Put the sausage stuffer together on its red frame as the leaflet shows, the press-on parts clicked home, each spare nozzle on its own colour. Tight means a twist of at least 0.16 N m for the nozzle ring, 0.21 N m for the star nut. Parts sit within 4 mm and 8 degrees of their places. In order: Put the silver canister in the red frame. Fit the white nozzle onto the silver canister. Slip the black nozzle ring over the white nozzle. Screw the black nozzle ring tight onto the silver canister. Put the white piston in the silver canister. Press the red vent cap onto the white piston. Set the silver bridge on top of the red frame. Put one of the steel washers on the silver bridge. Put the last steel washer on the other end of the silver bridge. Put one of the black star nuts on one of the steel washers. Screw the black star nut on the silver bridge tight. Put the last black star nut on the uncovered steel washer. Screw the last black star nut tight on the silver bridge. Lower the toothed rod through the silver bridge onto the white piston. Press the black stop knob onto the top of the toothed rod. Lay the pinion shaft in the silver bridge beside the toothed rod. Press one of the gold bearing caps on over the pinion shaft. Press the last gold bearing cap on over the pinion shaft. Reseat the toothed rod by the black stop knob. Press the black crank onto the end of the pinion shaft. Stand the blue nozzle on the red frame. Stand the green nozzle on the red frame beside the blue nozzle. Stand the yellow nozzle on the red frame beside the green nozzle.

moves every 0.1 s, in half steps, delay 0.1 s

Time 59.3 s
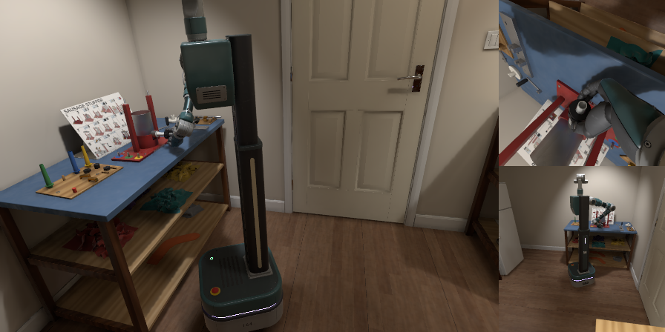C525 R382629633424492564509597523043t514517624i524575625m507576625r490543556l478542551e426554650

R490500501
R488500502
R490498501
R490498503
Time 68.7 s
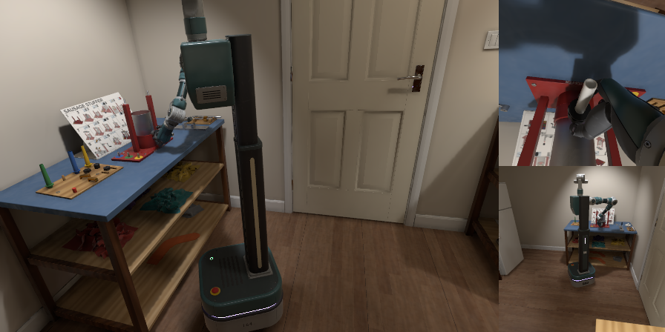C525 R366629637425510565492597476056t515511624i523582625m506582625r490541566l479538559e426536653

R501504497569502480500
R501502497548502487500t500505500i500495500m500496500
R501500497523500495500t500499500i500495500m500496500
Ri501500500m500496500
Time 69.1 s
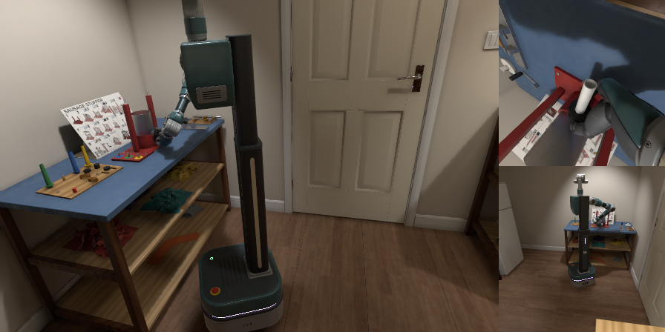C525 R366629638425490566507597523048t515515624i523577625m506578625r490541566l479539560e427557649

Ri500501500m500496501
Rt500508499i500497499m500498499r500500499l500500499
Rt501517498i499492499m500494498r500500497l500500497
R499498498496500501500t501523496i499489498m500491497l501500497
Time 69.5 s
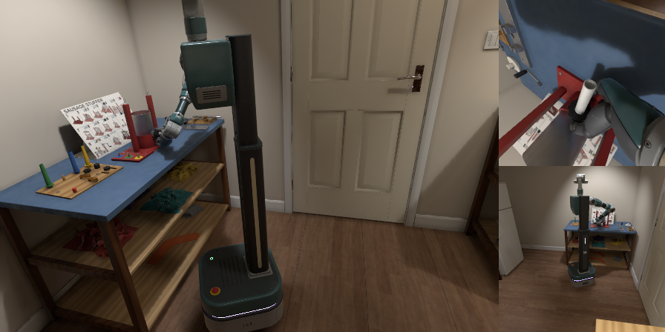C525 R366630638425488565507596526046t515516624i524576625m506577625r490541566l478539559e427558649

R499496498477500507500t501521496m500490498r500500497
R500496500454500514500t501521495i499488498m500489497r500500497l501501498
R500494500435500520500l501500498
R500492500424500524500r500500497l500500498
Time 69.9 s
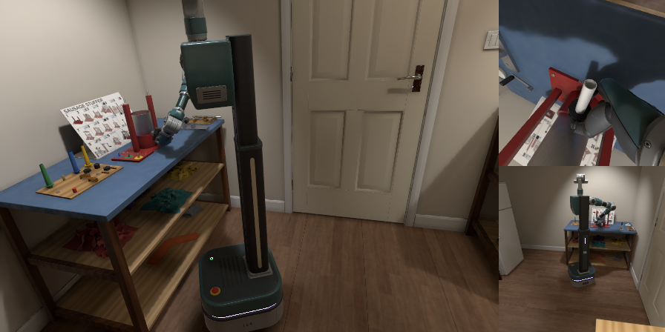C525 R366629638426498567500600504043t515517624i524575625m506576625r490541562l479540556e427551651

R500492500420500525500m500489498r500500497l500500498
R500492500421498523500
R501494502429498520500t503521496r500501497l500501498
R501494504435500519500
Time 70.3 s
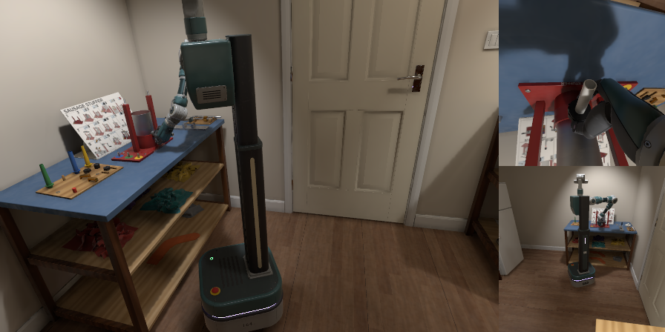C525 R366629637424522561484585450043t515517624i525575625m506576625r490540559l479540553e425527653

R501494504439500519500
R501496504439500519500i498489498r499501499l500501499
R501496504439500519500
R502498506437500520500
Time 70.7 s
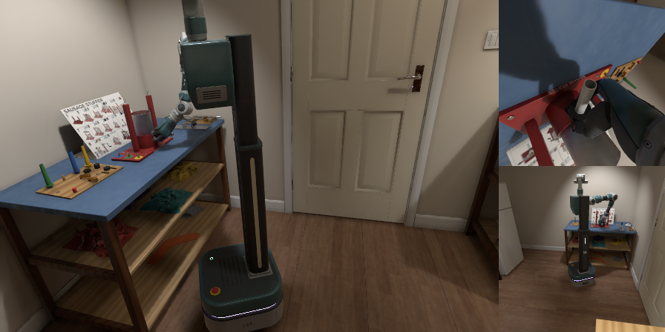C525 R366629638420536548474552418043t515517624i524575625m506576625r490542557l478541552e425518652

R500498506431500522500
R500498506424500524500
R502500506418500526500
R502502506416500526500
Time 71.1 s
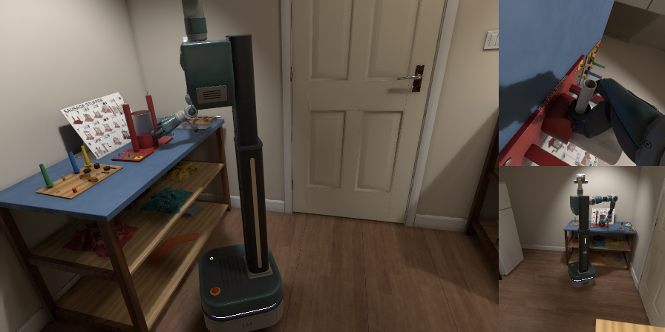C525 R366629638414542527470501405043t516517624i524575625m506576625r490542557l478542552e426523653

R502502506426500523500
R503502503441500519500t502516497i499491499m500492498r500501499
R503502501468500510500t501505500i500497500m500497500
Rt500499500i500501500m500501500r500499500
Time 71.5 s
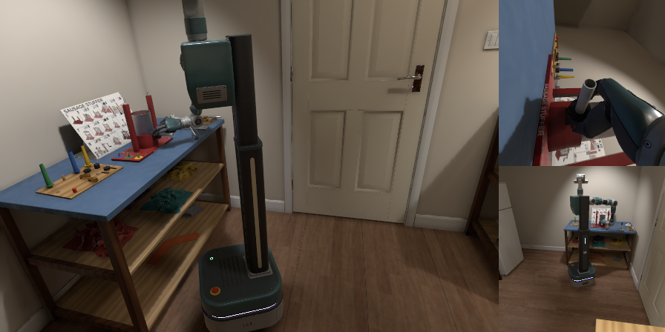C525 R366629639408537507474452416043t515517624i524575625m506576625r490542556l478542551e428539653

R499500498503502501500t500499500m500501500r500499500
R499500498508502499500t501498500i500502500m500501500
R499500498525500494500t501498500i500502500m500502500
R501498496544500486500t500496500i500505500m500504500r500500502l500499501
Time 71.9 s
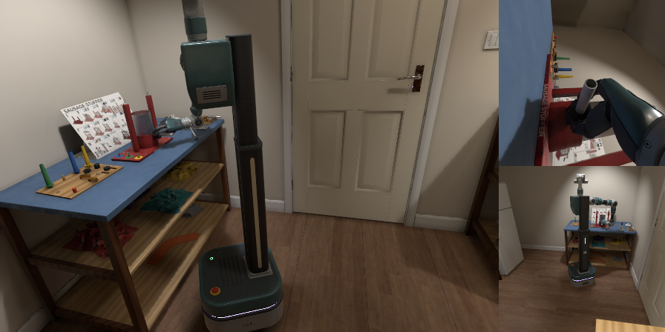C525 R365629639408537508474454415048t515515624i525578625m506578626r490542556l478542551e428540653

R500496494565500480500i499504500m500504500r500499504l500500503
R499496492577502478500m500502500l500499504
R498498492581500477500r500499506
R498498494580500475500l501498504
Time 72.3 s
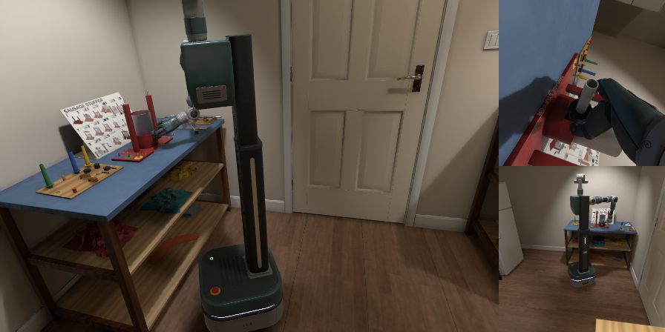C525 R365629638414542529469503405055t515512624i524582625m506582626r490541560l478541555e427527654

R500498494574500477500r500500504
R501500491569498478500r500500502l501499503
R499500492565498480500r500500502e489496497
R500502494565500480500e478510496
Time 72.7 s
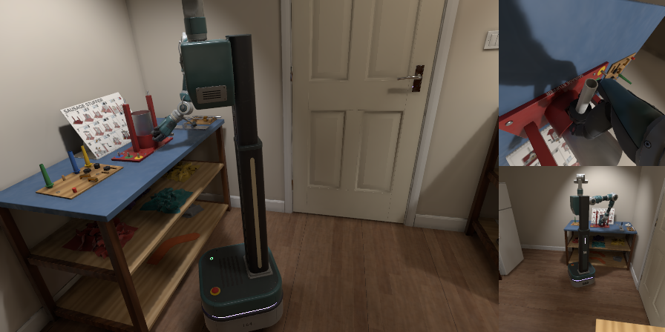C525 R365629638420535549475555420056t515511624i524582625m506582626r490540565l479539559e426518653

R503504495565500480500l500500501e480530498
R501504496567500479500
R501502497571500480500
R504504499573500479500
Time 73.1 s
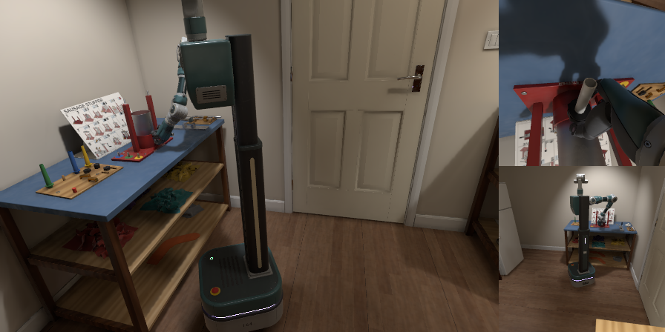C525 R365629637424519562485588455056t515511624i524582625m506582626r490540566l479539560e423524653

R504506499578500475500e546632498
R502506499580502475500t500505500i500496500m500495500
R504506501571502478500i500495500
R501502497552500486500t500505500i500495500m500495500
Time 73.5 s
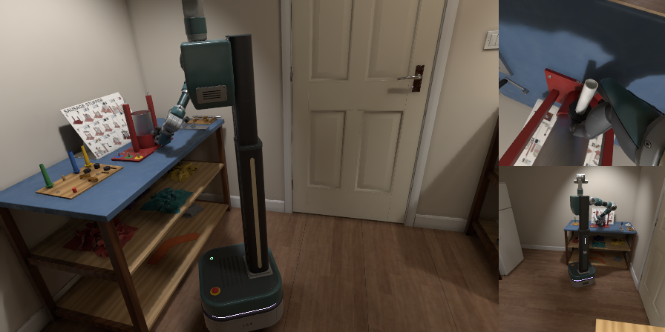C525 R366630638426496567502600508051t515514624i524580625m506580626r490540566l479539560e431550652

R501500497527500493500t500499500i500495500m500495500
R501500497510500499500i500495500m500495500
Ri500498500m500499500
Rt500509500i500498500m500497499r500500499l500500499
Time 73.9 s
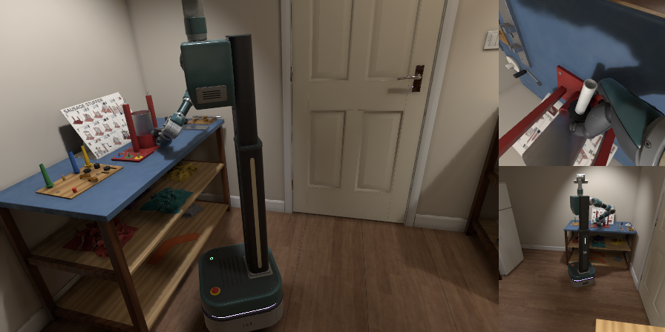C525 R366630638425488565507596526047t516513624i524575626m506575626r490540566l479539560e434561649

Rt500517498i499494499m500493498r500500497l501500497
Rt501523496i499489498m500489497
R499498498r500500497l501501497
Rt501522495i499487497m500487496r500500497l501501497
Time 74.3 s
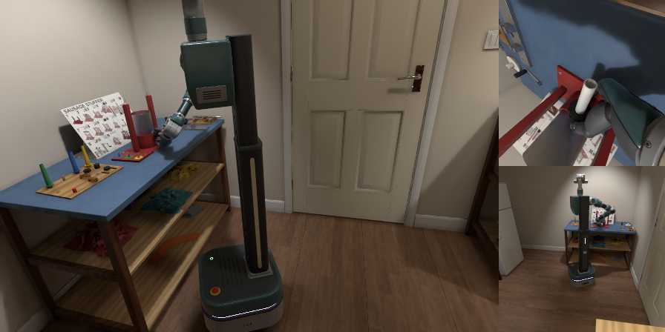C525 R366629638425488565507596526043t516517624i524574626m506575626r490540563l479539557e434561649

Rr500500497
Rr500500497l500500498
R501496497
R501496497498500501500r500501497l500500498
R501496497483500505500
R499494498460500513500
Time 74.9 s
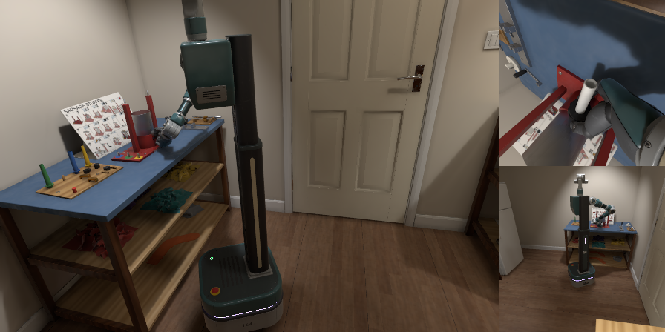C525 R366629638425489565507597525043t516517624i524574625m506575625r490540559l479540553e434561649

R500492500439500519500r500501498l500501499
R500490500424500524500
R499492498422500525500
R499492498427500521500r499502499l500501499
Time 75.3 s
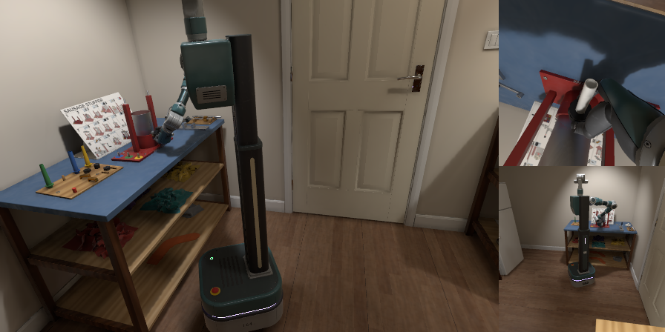C525 R366629638425506566494599485043t515517624i524574625m507576625r490541557l479541552e429541653

R500492500431500520500
R501492502433500519500
R501494504435500520500
R501494504435500520500
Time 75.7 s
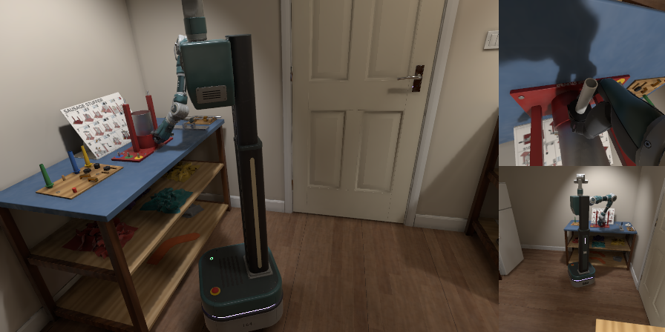C525 R365629638423527558481577439043t516517624i524574625m507575625r490543556l478542551e420520651

R502494506435500520500
R502496506433500521500
R499496504426500523500
R499498504418500526500
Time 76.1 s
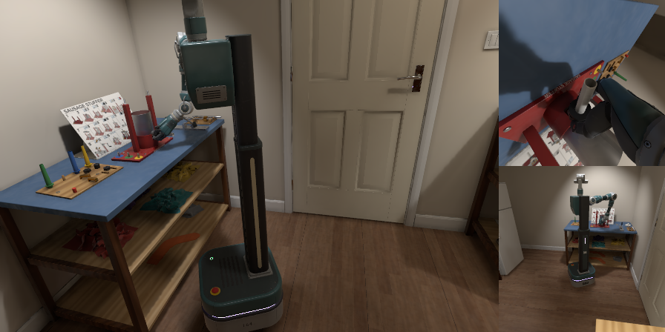C525 R365629638418539542473537411043t516517624i525574625m507575625r490543556l478542551e422518651

R501498504414500527500
R501500504416500526500
R501500504428502523500
R503500501443502518500t501515498i499491499m499491498
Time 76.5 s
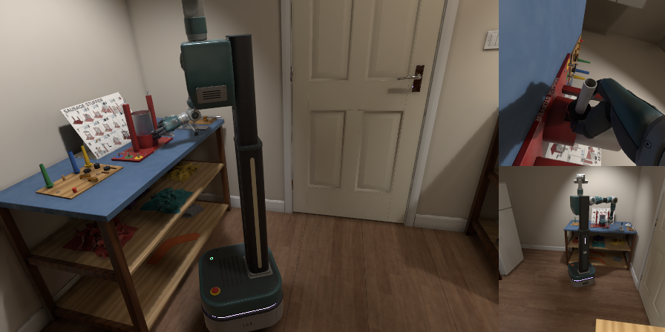C525 R365629639410541516472476407043t516517624i524574625m507575625r490543556l478542551e427532653

R502500499470502512500t501504500i500498500m500497500
Rt501500500i500501500m500501500
Rt501499500i500502500m500501500
R499498498508500498500t500499500i500502500m500502500
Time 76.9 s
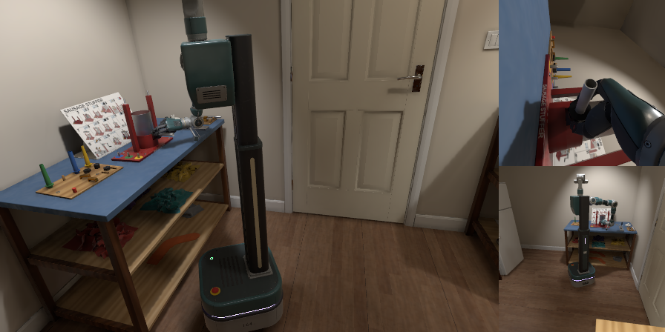C525 R365629639407537507474450417045t515515624i525575626m507576626r490543556l478542551e430541653

R499498496527500492500t500498500i500502500m500502500
R499498496548500485500t500496500i500505500m500505500r500499502l500499501
R500498494567500479500i499505500r500498504l500499504
R499498492579500477500t500499500r501497505l500499503
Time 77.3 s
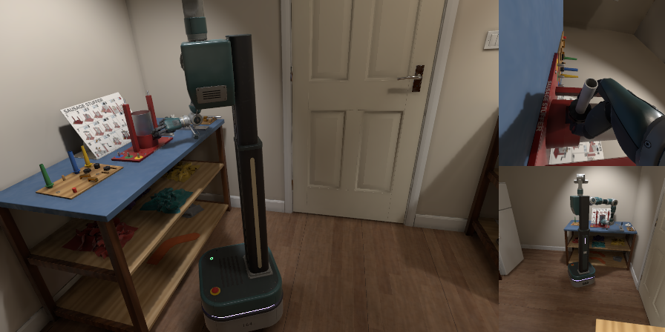C525 R365629639409540514472468410051t516513624i525578626m506579626r490543556l478542551e428535654

R499498492585500475500r500499506l501499505
R500498494583500476500
R500498494574500477500t499500500r500500504l500500503
R500500494569500478500l500500502
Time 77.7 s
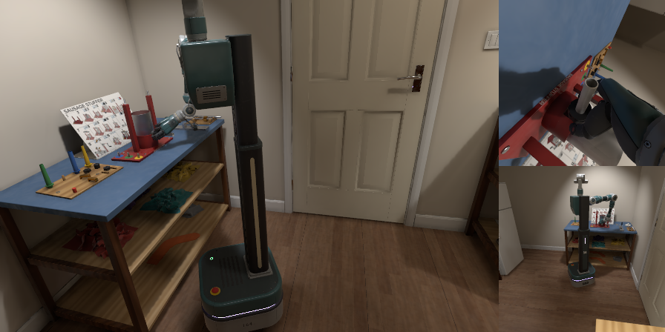C525 R365629638417540539471528409055t516512624i524582626m506582626r490541563l478540556e423520652

R500500494565500480500r500500502e486498496
R502502493565500480500
R503502495565500480500r500500501l501500501
R501502496567500479500
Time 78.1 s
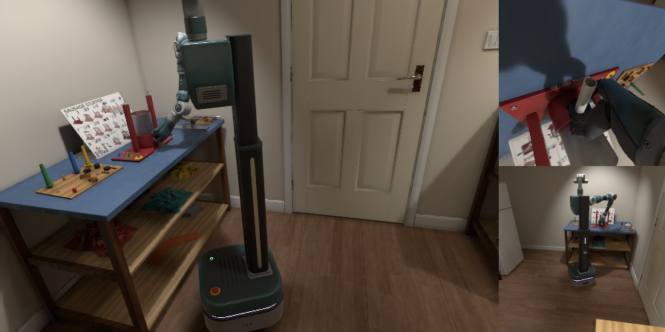C525 R365629638422529556478571433055t515511624i524582625m506582626r490540566l478540558e420519651

R501504497571500478500l500499501
R504506499574500477500l500499501
R503504501581500477500
R502504499578500475500t500505500i500495500m500495500
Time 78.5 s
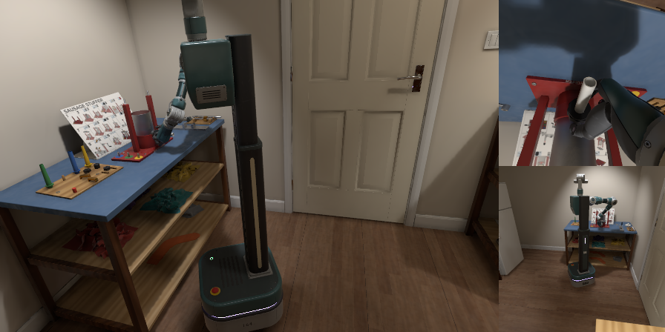C525 R365629638425510566492597476055t515511624i524582625m506582626r490540566l479539560e427536653

R503504497567500479500
R503502497548500487500t500505500i500495500m500495500
R501500497523500495500t500504500i500495500
Rt500504500i500499500m500499500
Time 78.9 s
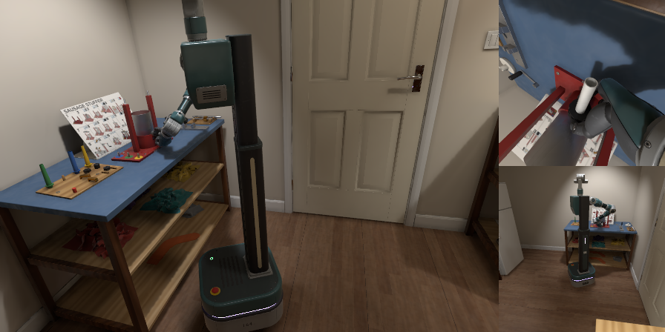C525 R365629638425490566507597523047t515515624i524577626m506578626r490540566l479539560e435561649

Ri500498500m500497499l500500499
Rt501512498i499493499m500493498r500500497l500500498
R499498498489500504500t501520496i499489498m500489497l501500497
R499496498468500510500t501520496i499489498m500489497r500500497
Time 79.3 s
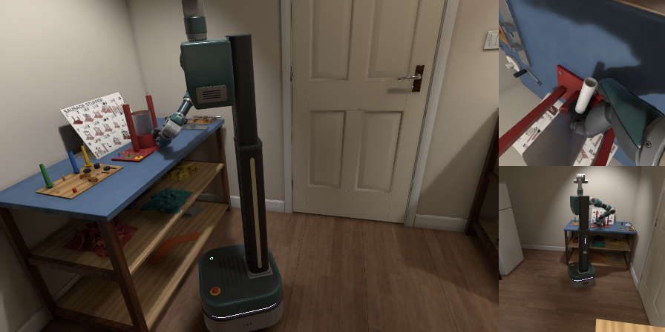C525 R365629638425489565507597525044t515517624i524576626m506577625r490540565l478539558e435562649

R500494500445500517500t502521496i499487498m500487497r500500497l501501497
R500492500429500522500r500500497
R500492500424500524500r500500497l500500498
R499492498425500522500r500500497l500500498
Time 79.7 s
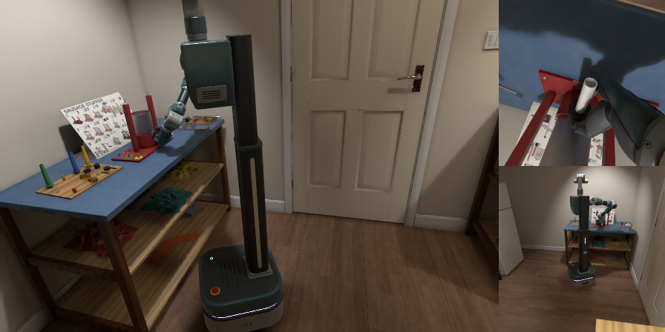C525 R365629638425506566493598483043t514518624i524576626m507576625r490540561l479540555e431544653

R500494500429500520500
R501494502433500519500t503522495m499488497r500501497l500501498
R501494504435500520500
R501494504435500520500
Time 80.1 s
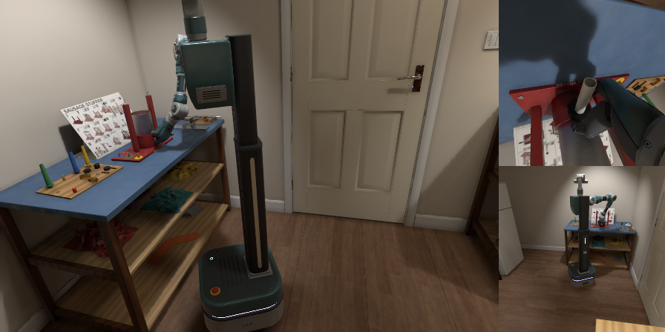C525 R365629638423527558480576438043t515518624i524575626m507576625r490541558l479540553e419521651

R501496504435500520500r499501499l500501499
R501496504435500520500
R502498506428500523500
R500498506420500525500r500502499l500501499
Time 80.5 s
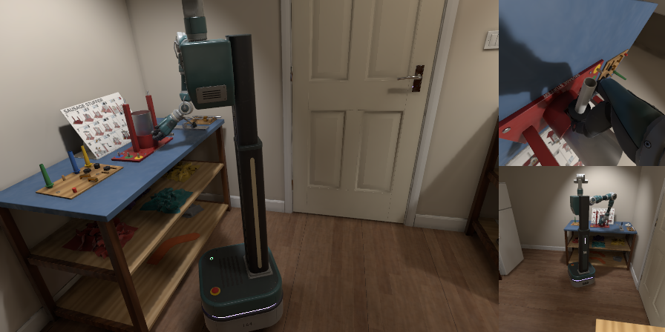C525 R365629638418539542472536411043t515518624i524575626m506576625r490542557l478541552e421517651

R502500506416500526500
R501500504414500527500
R501502504422500525500
R503502501436500522500t503520496i498490498m500490498
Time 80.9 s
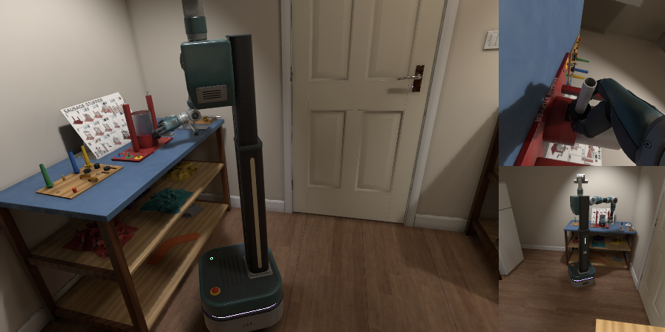C525 R365629639410542516471474408043t515518624i524575626m506576625r490543556l478542551e426530653

R502500499461500515500t501509499i499495499m500495499
Rt500499500i501500500m500500499
Ri501501500m500501500
R499500498503502501500t500499500i500502500m500502500
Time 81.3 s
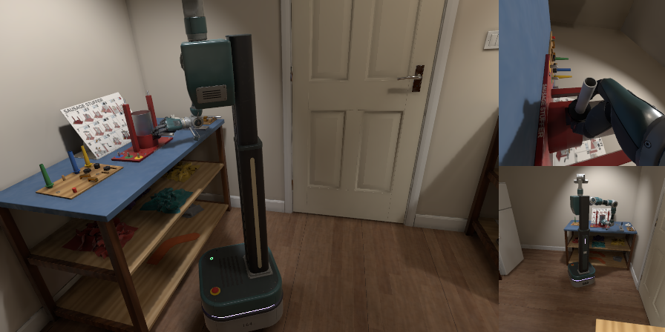C525 R365629639407537506475451417046t514516624i524576626m506577625r490543556l478542551e430541653

R501500497518502496500t500499500i500503500m500502500
R501498496538500488500t501497500i500504500m500504500
R498496494561500481500t501496500i500504500m500505500r500498503l500498503
R498496492577500478500m500503500r500499503l500499504
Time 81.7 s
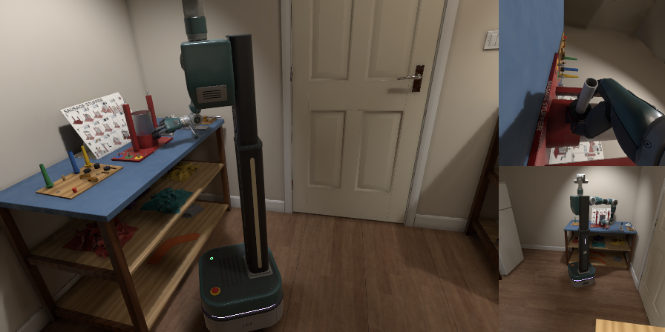C525 R365629639410540514472468409052t515514624i524580626m506580625r490543556l478542551e428536654

R498498492583500476500t500499500m500501500r500498506l501498506
R500498494583500476500r500499504l501499503
R500498494578500475500l500500502
R502500493571500478500r500500502l500500502
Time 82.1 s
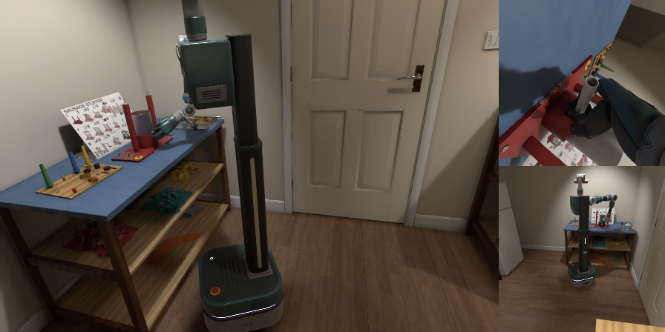C525 R365629638417540539471529409056t515512624i524582626m506582625r490541562l478540556e422520652

R500500494567500479500r500500502e488492495
R500502494565500480500r500500502
R500502494565500480500r500500502l501500501
R501502496565500480500
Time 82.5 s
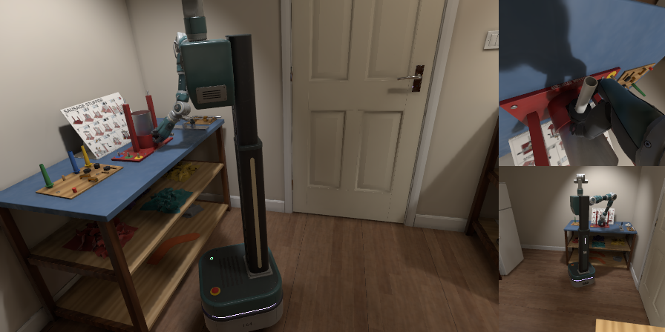C525 R365629638422529556479572434055t515512624i524582626m506582625r490541564l478540558e420518651

R503504497567500479500r500500502
R503504497569500478500l500499501
R504504499574500477500
R503504501579500477500t500502500i499498500m500498500
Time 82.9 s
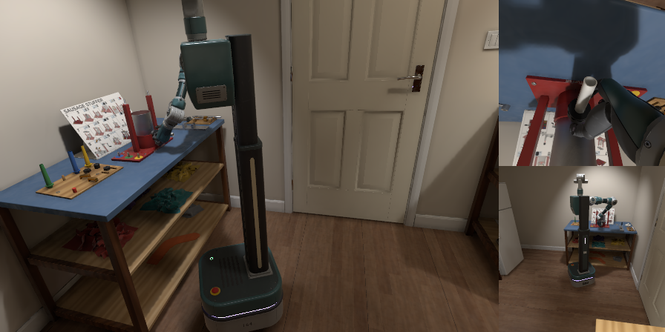C525 R365629638425510566492597476055t515512624i524582626m506582625r490541566l479539559e425533653

R504504499572500477500t500505500i499495500m500495500
R501504497559500481500m500495500
R499502496537500490500t500505500i500495500m500495500
R501500497516500497500t500504500i500494500m500495500
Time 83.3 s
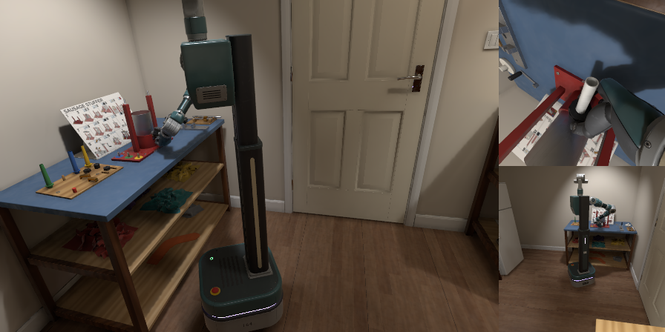C525 R365629638426490566507597522047t515516624i523577626m506578625r490541566l479539560e435559650

Rt500499500i500499500m500499500
Rt500507499i500497499m500496499r500500499l500500499
R501498497498500501500t501516497i499493498m500493497r500500497l501500497
R501496497479500507500t501522495i499489498m500490497
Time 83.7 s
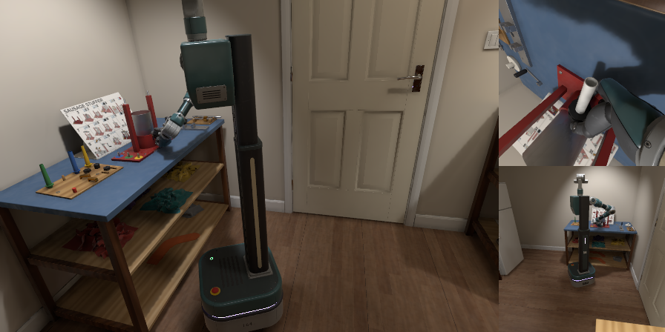C525 R365629638425488566507596526045t515517624i524576625m506577626r490541566l478539559e435562648

R501494497458500513500t501521496m500490497r500500497l501501497
R502494499437500520500t501521495i499488498m500488497r500500497l501501497
R499492498426500523500t502521496r500500497
R499492498424498524500r500500497l500500498
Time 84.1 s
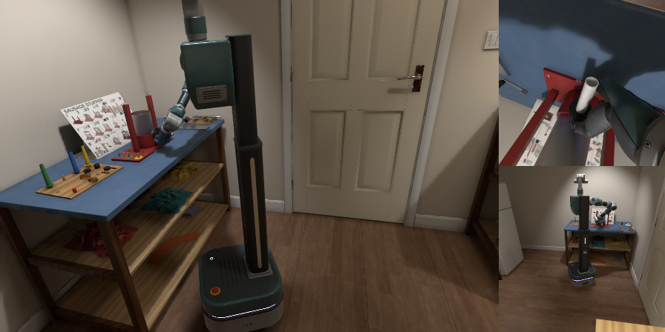C525 R365629638426503567496600492043t514518624i524575625m507576625r490541562l479540555e433549652

R499494498428498523500
R500494500431500520500r500501497l500500498e455404485
R503494501433500519500
R503494503435500519500
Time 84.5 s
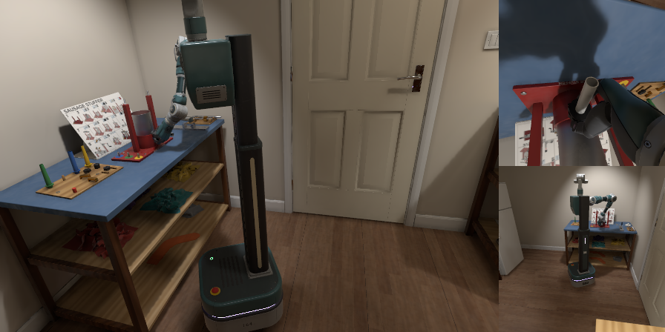C525 R365629638423524559482580443043t516518624i524575625m507576625r490541558l479540553e420523652

R501494504435500519500r499501498l500501499
R501496504435502520500
R501496504433502521500
R501496504426500523500r500501499l500501499
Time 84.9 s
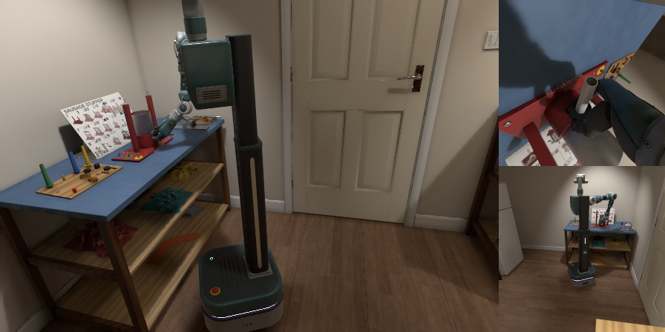C525 R365629638419538545473543414043t516518624i524575625m507576625r490542557l479541552e421517651

R501498504418500526500
R501498504414500527500
R503500503416500526500
R503500503426500525500
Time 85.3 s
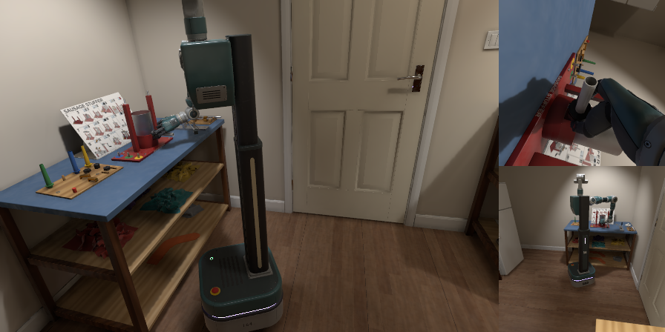C525 R365629639412542520471483406043t516518624i524575625m507576625r490543556l478542551e425527653

R503500501443502520500t501515497i499492499m499492498
R502500499469502510500t500504500i500498500m500498500
R501498497t500499500i500501500m500501500
Rt501499500i500501500
